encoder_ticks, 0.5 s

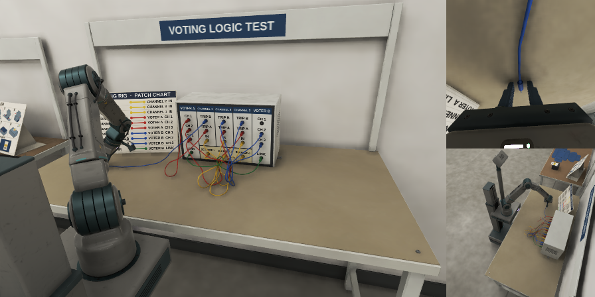R joints -40 38 -16 96 54 52 -112, 510 367 15, -11 50 -86, -97 -24 -1, 27. Torso joints 453. Base. Camera -413 -493 544, 88 28 -39, 29 -96 -4
1595,2486,1867,3143,2657,2639,769,27,453,0,0,2048

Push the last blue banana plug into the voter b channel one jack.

1595,2485,1866,3142,2655,2640,771,0,453,0,0,2048
